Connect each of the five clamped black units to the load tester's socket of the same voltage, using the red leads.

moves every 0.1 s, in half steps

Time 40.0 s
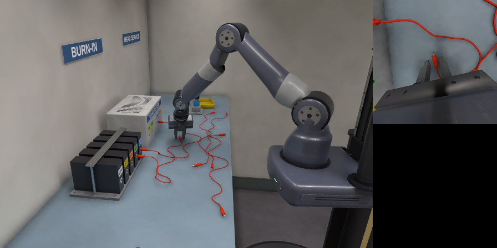C521 R492638556494592538599501511021e541519505

hold
hold
hold
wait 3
R499482498500492500500
R495466497500482500500
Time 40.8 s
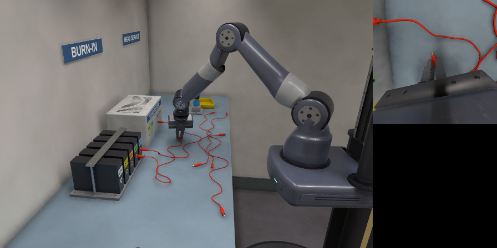C521 R492637556493592538599501514009e541518505

R492464496500474500500
R492470496500468500500
R495474497500464500500
R493474495500464500500
R492474496500464500500
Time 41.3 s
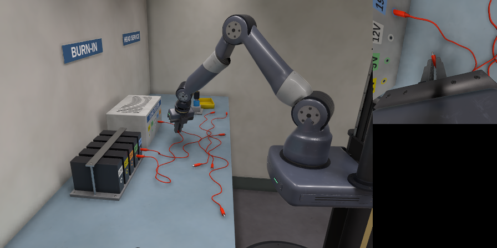C521 R489629555482592535590501543009e547512504

R490474495500466500500
R489474493500464500500
R488474492500464500500
R488478492500464500500
R485480492501464502500
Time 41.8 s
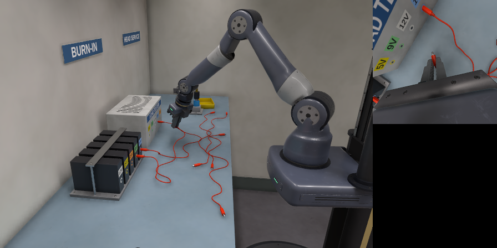C521 R486622553472592527571501571009e551508503

R481484490501464502500
R477490488500464500500
R475498489500464500500
R477504491500464500500
R476506494500462500500
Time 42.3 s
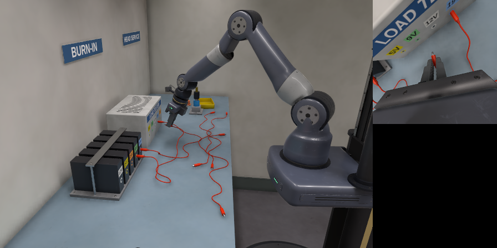C521 R479621550464592516543501590009e550510505

R476508497500464500500
R478512495500464500500
R477512498501466502500
R474516501501478502500
R472520500
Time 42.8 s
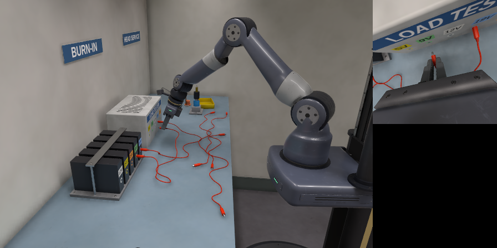C521 R472624550461592505514501599009e547516509

R482514500
hold
R500496500
hold
hold
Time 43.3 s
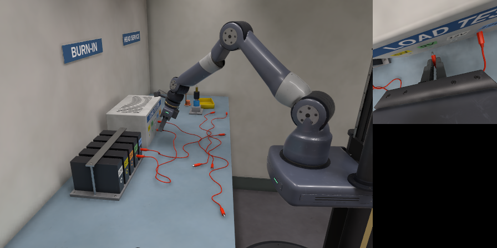C521 R469626550460592505513501599009e545518509

R494500500
R486502502
R486502502
R488500502
R488498502
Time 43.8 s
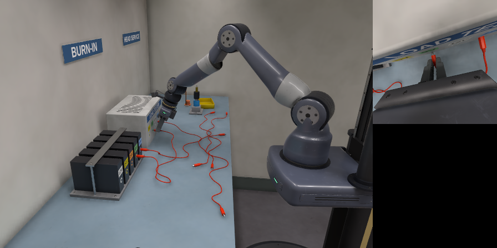C521 R466627551461592505513501599009e543520510

R487498500
R483496501
R481498503501500502500
R477498504
R477498504
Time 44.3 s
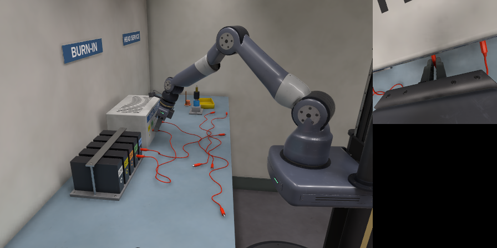C521 R464627551462592504513501599009e541522510

R480498504
hold
hold
R491498502
R503498500
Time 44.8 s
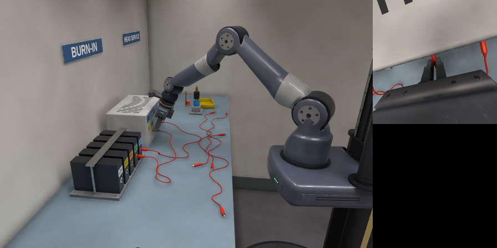C521 R464627551462592504513501599009e541522510

R504498499
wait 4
R504498499
hold
hold
R504498499500500500516
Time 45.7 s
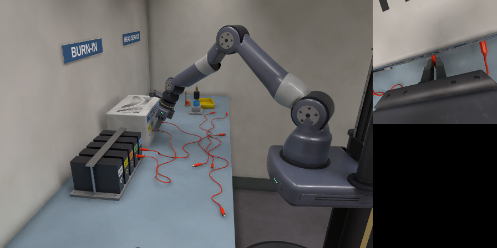C521 R464627551461592505513501599010e542521509

hold
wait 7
R500498500
hold
hold
hold
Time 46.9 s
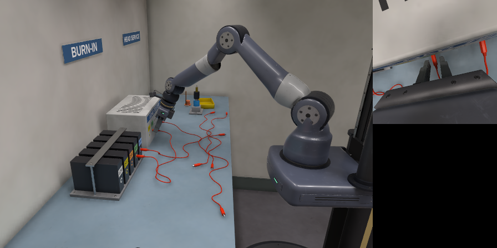C521 R464627551461592505513501599025e542521510

R522480495500498500500
R544460487500494500500
R561452470500486500500
R568460450500480497500
R567476430500478497500
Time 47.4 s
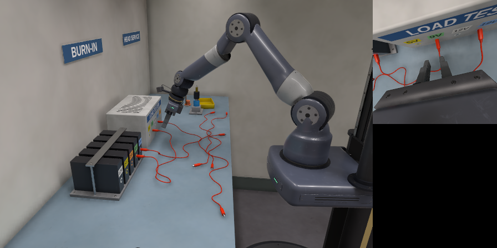C521 R476618544461592501504500600025e551510505

R561492414500478500500
R559502408500478500500
R557502410499478498500
R554502412499480498500
R554504409499478498500
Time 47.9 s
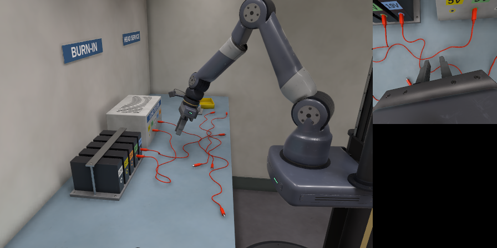C521 R492618520462592493483500599025e559499495

R554504409502478499500
R556506411502478499500
R555516414499478498500
R550526423499480498500
R542532441499486498500
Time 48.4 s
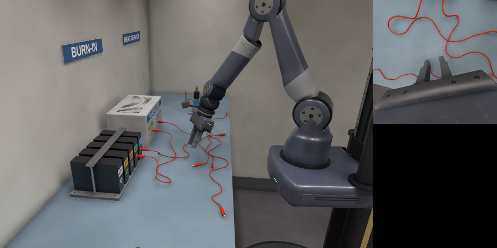C521 R505621498464593487465500594025e563494486

R530532461500492500500
R517522480500496500500
R508508494
hold
hold
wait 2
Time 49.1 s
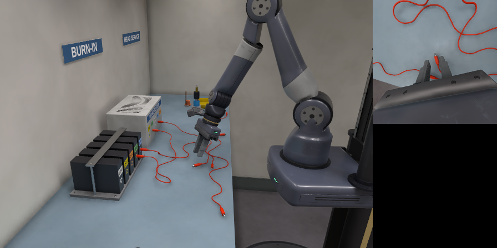C521 R511627491465593485460500592025e561495486

hold
R498500501
hold
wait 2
R504518502
R505536503
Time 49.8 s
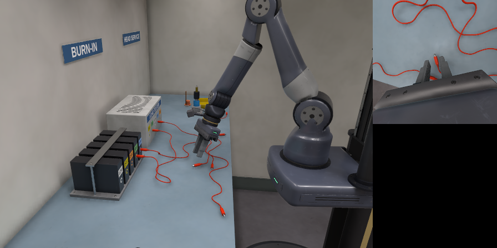C521 R511628491465593485460500592025e559496487

R505544503
R504540502
R503530503
R501520502
R502510499
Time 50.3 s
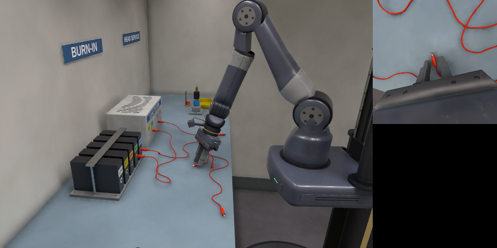C521 R511638492465593485460500592025e551502491

R502504499
hold
R501498502500500500475
hold
hold
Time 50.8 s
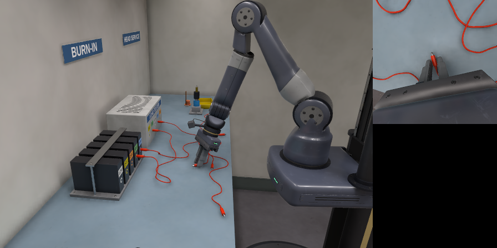C521 R511638492465593485460500592016e551503491

hold
hold
hold
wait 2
R495472497500504500500
R485444492500510500500
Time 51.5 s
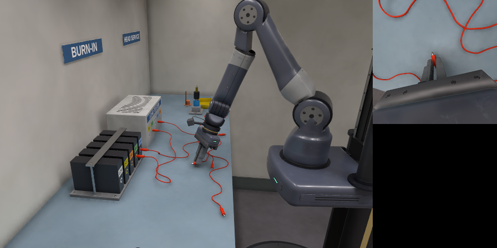C521 R510634491465593486462500593009e553501490

R469430485500516500500
R449428477500522500500
R431446464498528501500
R417470458498528501500
R410486456498528501500
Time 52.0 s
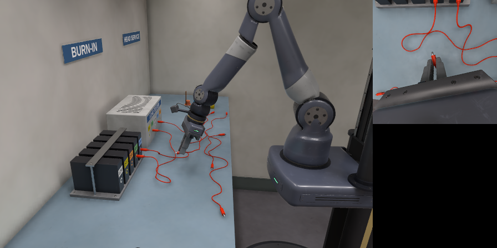C521 R493621483463593494484500599009e558494477

R409492454497528500500
R409496454497528500500
R408500460498528501500
R413512471500526500500
R420522483500522500500
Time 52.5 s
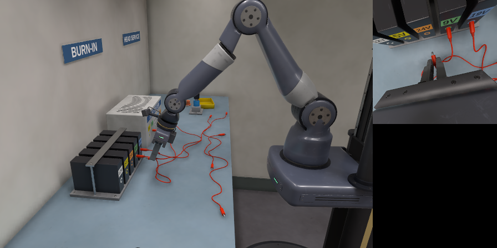C521 R468622472464593503508500600009e546502469

R440526494498514501500
R460524502
R483512504
R497502503
hold
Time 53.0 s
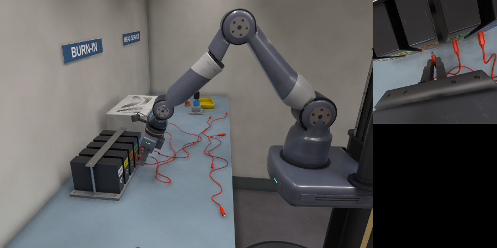C521 R460626472463593504512501599009e538509468

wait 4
R503498500
hold
hold
R494500502
R487502503
R484502503
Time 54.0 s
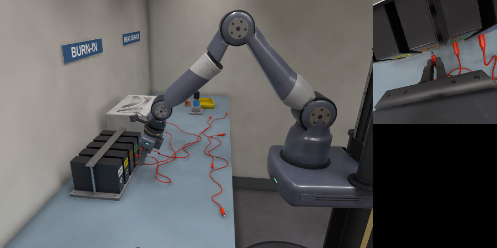C521 R458627472463593504512501599009e537510468

R486498502
R488498502
R488498502
R484498503
R481498503
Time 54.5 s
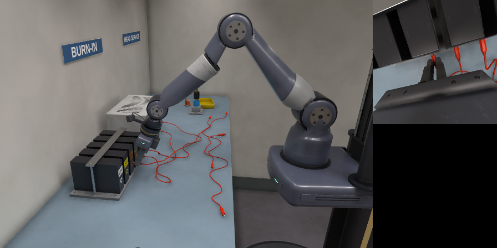C521 R456627473465593503512501599009e536512469

R477498504501500504500
R477498504
R480498504
hold
hold
R493498501
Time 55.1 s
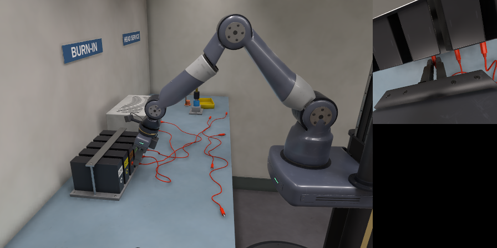C521 R455627473465594504512501599009e535513469

R503498500
R506498500
hold
hold
R503498500500500500515
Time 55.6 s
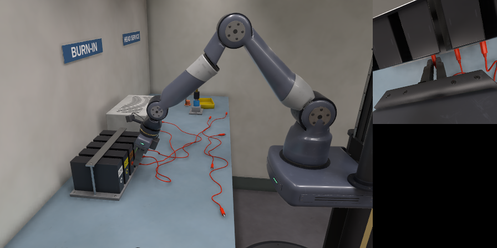C521 R455627473463593504512501599009e535512469

hold
hold
R503498500
hold
hold
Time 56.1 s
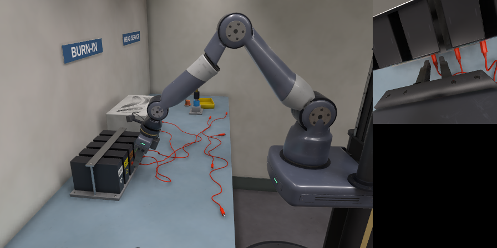C521 R455627473463593504512501599024e536512468

R523478499500506500500
R545458504500512500500
R560452528500518500500
R565460555500526500500
R560476580500530500500
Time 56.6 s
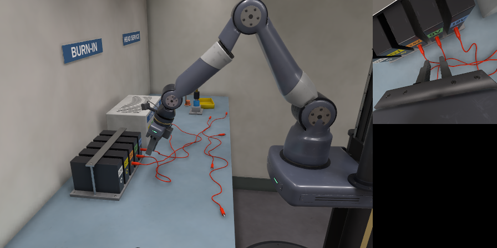C521 R469617481464593510529501596024e546502470

R550492594500530500500
R544500599500530500500
R544500602500532500500
R544500602500532500500
R543500600500530500500
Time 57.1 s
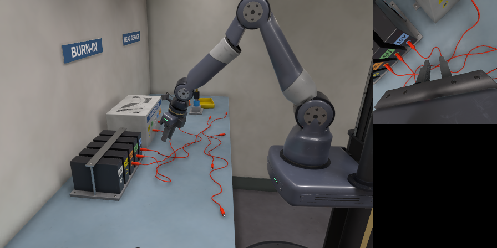C521 R480617506467593519553502585024e552499480

R544500599502530499500
R546500600502530499500
R544502602501532502500
R544502599501532502500
R544500599502530499500
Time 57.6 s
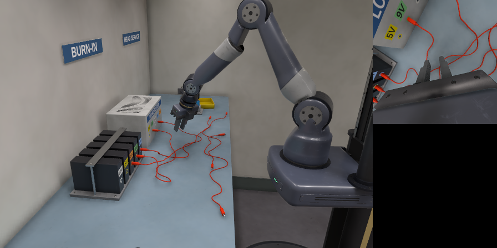C521 R493618536475593528577502563024e555500491

R544500599502530499500
R544500599500530500500
R546500597500530500500
R544500599503532500500
R544502599503532500500
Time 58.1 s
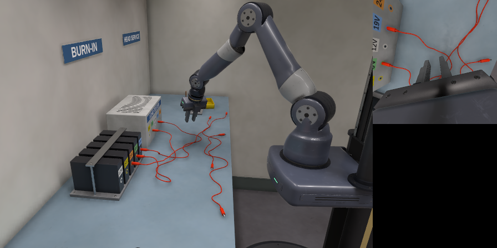C521 R505618564485593535593501538024e558503504

R545502596502530499500
R546500597502530499500
R544500599501530502500
R546500597501530502500
R546500597502532499500
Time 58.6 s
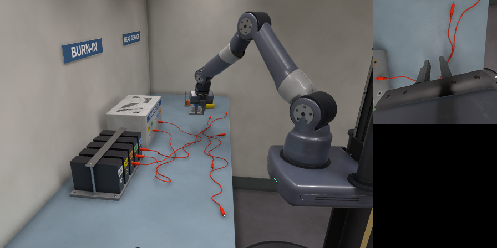C521 R518619591495592538600501509024e561510517

R545500596502532499500
R545502596500530500500
R546504595500530500500
R543512592503530500500
R541522583503528500500
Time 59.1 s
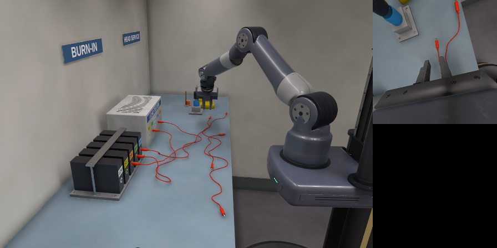C521 R529621617506592538598501480024e563523531

R534532565502522499500
R525534545502514499500
R512520521
hold
hold
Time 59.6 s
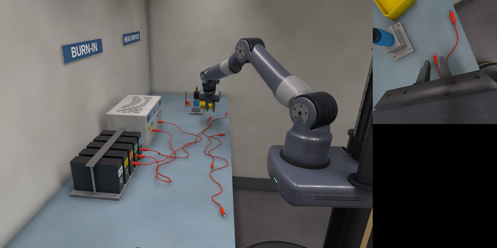C521 R534627626510592537596501472024e564534538

hold
hold
hold
R499498496
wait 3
R499518498
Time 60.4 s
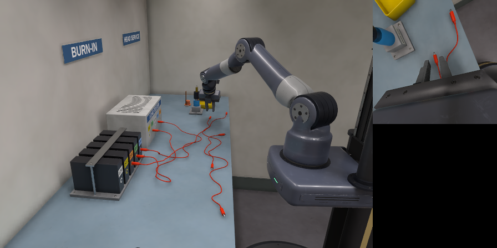C521 R534627625510592537596501472024e564534538

R499536498
R500542500
R498536501501502502500
R500528500
R500518497500500500500
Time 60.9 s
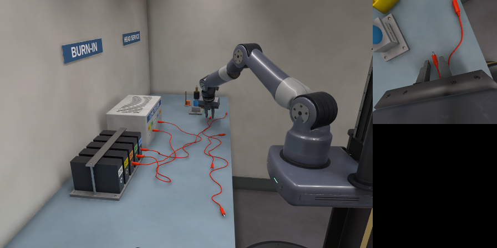C521 R533637626510592537596501471024e562540540

R500508497
hold
hold
R502498499500500500475
hold
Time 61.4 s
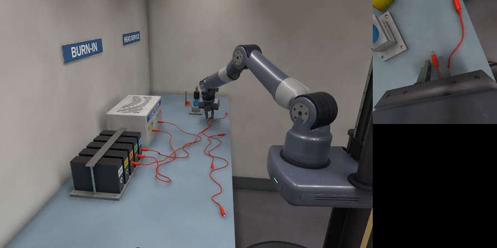C521 R533638626510592537596501471017e562541541

hold
hold
hold
hold
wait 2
R496476495500492500500
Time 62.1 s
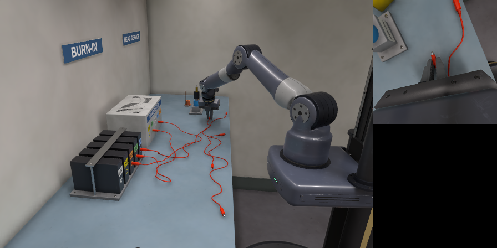C521 R533638626510592537596501472009e562541541

R489454493500482500500
R485446492501474502500
R484452487500468500500
R479458484500464500500
R470462481500464500500
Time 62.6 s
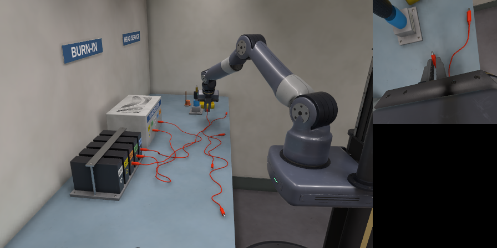C521 R528625623499592539600501500009e564530536

R465470474500464500500
R463476471500464500500
R460484471500464500500
R459490470500464500500
R457494468500464500500
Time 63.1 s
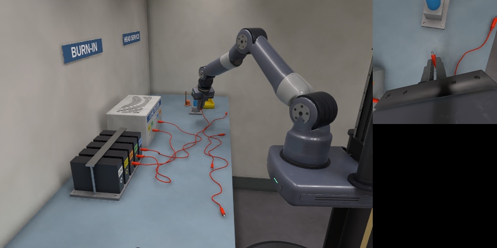C521 R517621615486592536594500534009e563525532

R457496468500466500500
R459496470500466500500
R457496468498464501500
R459496467498464501500
R459496467500464500500
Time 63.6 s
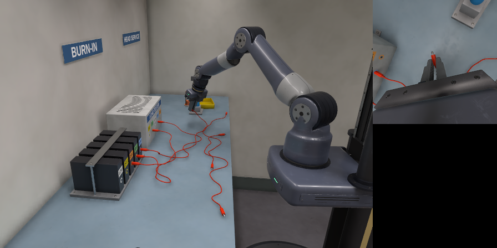C521 R505620606475592529577501564009e561523529

R459496467500464500500
R459496467500464500500
R460496468501464502500
R460496468501464502500
R459498470500466500500
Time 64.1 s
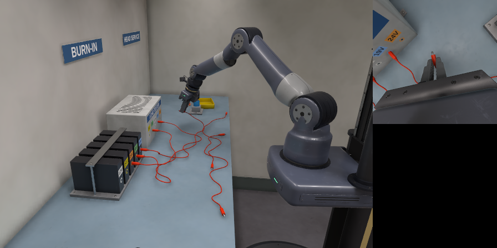C521 R494619599466592521554500584009e558524528

R456502469500464500500
R458506472498464501500
R457508477498466501500
R456512482500464500500
R457516489500466500500
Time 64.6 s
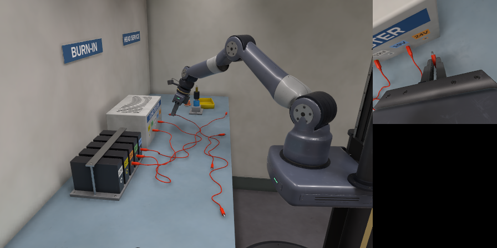C521 R480622592461592507519501598009e552531529

R461520497501480502500
R466522500501492502500
R480512498
hold
hold
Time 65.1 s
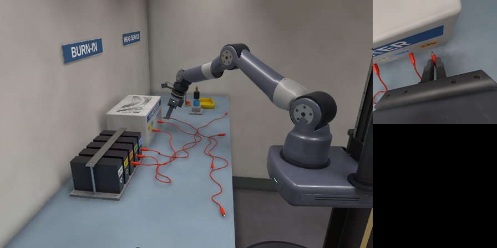C521 R474626592460592504512501599009e548539530

R503498500
R500498500
R493500501
R487502500
R486502502
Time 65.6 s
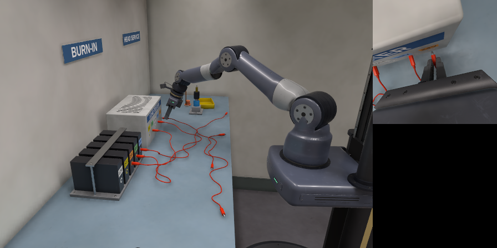C521 R472626592461592504512501599009e547541530

R486498502
R489498499
R486496499
R482496500
R480498501
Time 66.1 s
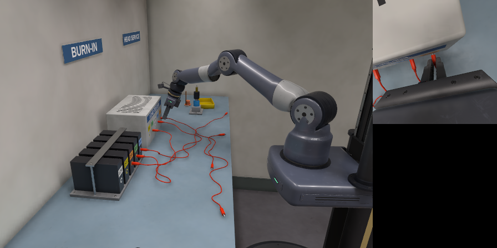C521 R470626592462592504512501599009e546545531

R476498502
R476498502
hold
R479498502
hold
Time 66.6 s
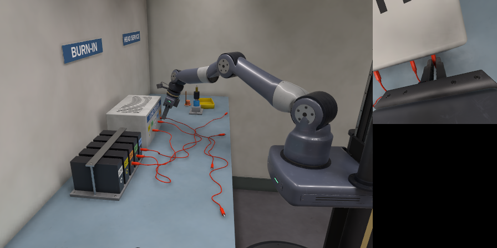C521 R469626592463593503512501599009e545547531

hold
R492498499
R502498499
R503498497
R503498497
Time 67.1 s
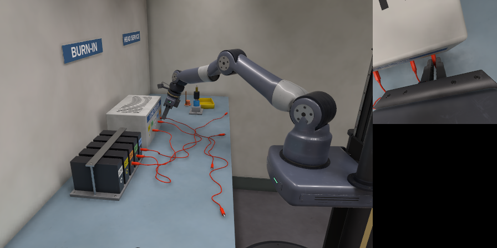C521 R469627592461592505512500599009e546544531

R502498496500500500500
hold
hold
R503498497500500500516
hold
hold
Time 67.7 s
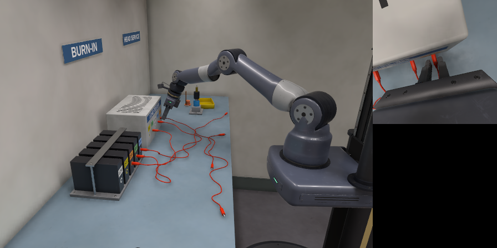C521 R469627592461592505513500599022e546544530

hold
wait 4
R503498500
hold
hold
hold
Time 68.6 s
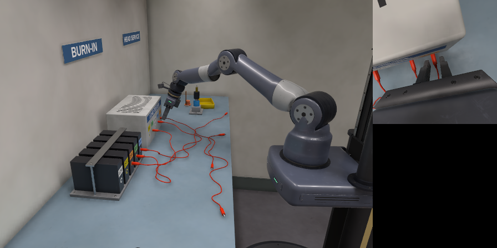C521 R470627592461592505513500599025e546544531

R519480497500506500500
R538462499500514500500
R551456504500524500500
R556464510500532500500
R558474519500534500500
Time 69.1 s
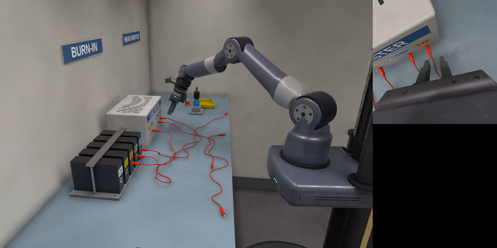C521 R480619594462592511530501596025e551531528

R559482526500536500500
R558492532500536500500
R555496534500536500500
R555500537500536500500
R555500537500536500500
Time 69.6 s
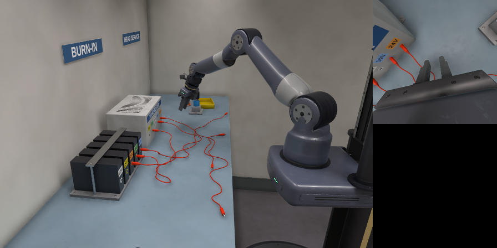C521 R495617603468592523560501580025e558525529

R555500537500536500500
R558500537500536500500
R557500536499536498500
R557500536502536499500
R557502536502536499500
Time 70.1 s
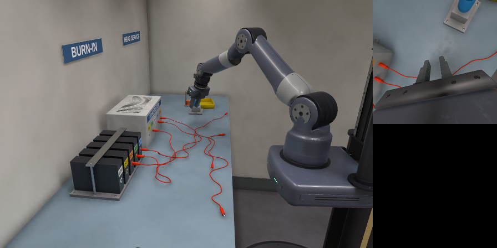C521 R510618613478592532584501554025e563524531

R557500536500536500500
R557500536500536500500
R557500536500536500500
R557500536500536500500
R558502535500536500500
